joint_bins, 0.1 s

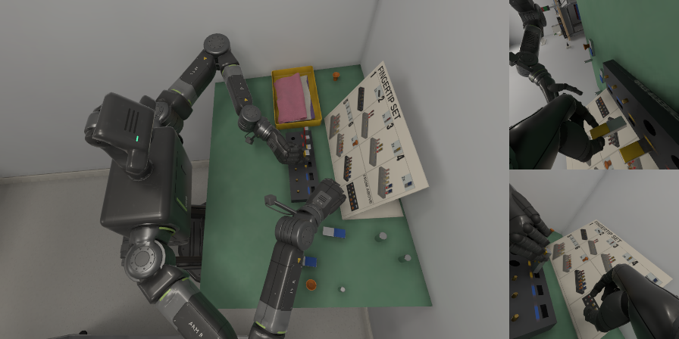R joints 91 51 -77 117 59 -42 35, 536 -69 131, 32 30 -90, 66 61 44, 9, tips 15 30 124, 15 64 125, 6 44 74, -10 40 66, -21 39 59. L joints 104 56 -105 134 15 -35 3, 495 83 108, 92 -6 -40, 7 100 1, 7, tips 16 -30 124, 16 -60 126, 7 -45 63, -10 -43 56, -22 -42 51. Torso joints 202. Base. Camera 394 -324 846, -9 46 -89, 99 -9 -14

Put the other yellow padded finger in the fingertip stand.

128 128 128 128 128 128 128 25 128 128 128 128 128 128 128 128 128 128 128 128 128 128 128 123 128 131 126 121 129 130 0 128 128 128 128 128 128 128 128 128 128 128 128 128 128 128 128 128 128 128
